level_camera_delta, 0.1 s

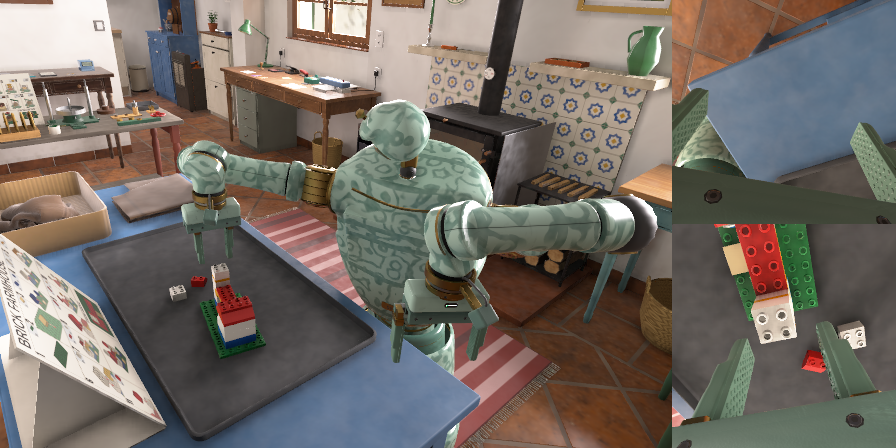R -243 515 830, -1 100 0, -89 -1 -46, 49. L 172 481 516, -1 100 -1, -100 -1 -9, 110. Base. Camera 664, 2 46 89, 100 -4 0

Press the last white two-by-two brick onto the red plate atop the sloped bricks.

R478498507500499500503 L500500500 B500500500
